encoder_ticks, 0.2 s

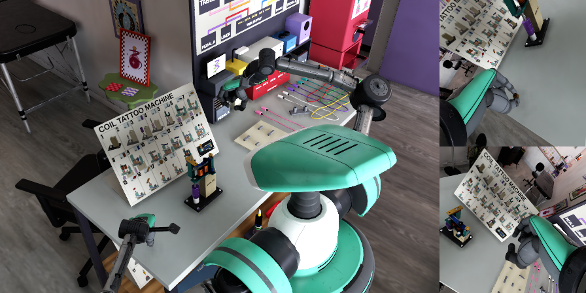R joints -26 112 57 112 99 -72 31, 472 -260 1198, -1 0 -100, 98 18 -1, 7, tips 17 31 106, 18 63 108, 7 44 74, -10 40 66, -22 39 60. L joints 84 72 -90 126 72 -45 14, 437 157 940, 3 -3 -100, -72 69 -4, 2, tips 15 -34 124, 16 -58 125, 7 -44 65, -10 -41 57, -21 -40 52. Torso joints 275. Base. Camera -223 566 1950, 51 -56 -65, -74 -67 0
1756,3325,2700,3320,3172,1225,2405,7,17,31,106,18,63,108,7,44,74,-10,40,66,-22,39,60,3007,2873,1023,3478,2871,1539,2205,2,15,-34,124,16,-58,125,7,-44,65,-10,-41,57,-21,-40,52,275,0,0,2048

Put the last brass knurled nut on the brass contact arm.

1756,3325,2700,3320,3172,1226,2405,7,17,31,107,18,63,108,7,44,74,-10,41,65,-22,39,60,3012,2874,1028,3479,2881,1532,2202,0,16,-41,122,17,-51,123,7,-45,64,-10,-41,57,-21,-41,52,275,0,0,2048
